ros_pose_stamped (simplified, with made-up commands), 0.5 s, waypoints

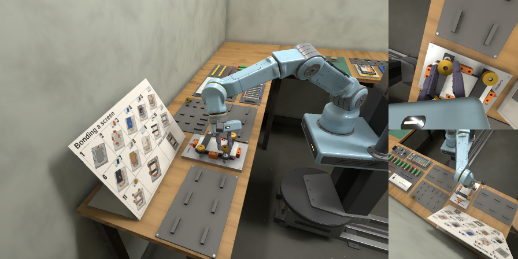R 605 395 82, -18 44 -88, 93 36 -1, 27. Base. Camera 582 1012 619, 15 -79 -60, -99 -17 -3
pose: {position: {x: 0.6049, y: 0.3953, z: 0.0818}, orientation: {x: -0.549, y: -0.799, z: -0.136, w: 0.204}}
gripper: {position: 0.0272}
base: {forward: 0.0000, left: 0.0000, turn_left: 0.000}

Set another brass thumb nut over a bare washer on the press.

pose: {position: {x: 0.6016, y: 0.4031, z: 0.0778}, orientation: {x: -0.547, y: -0.798, z: -0.140, w: 0.209}}
gripper: {position: 0.0214}
base: {forward: 0.0001, left: 0.0000, turn_left: 0.000}
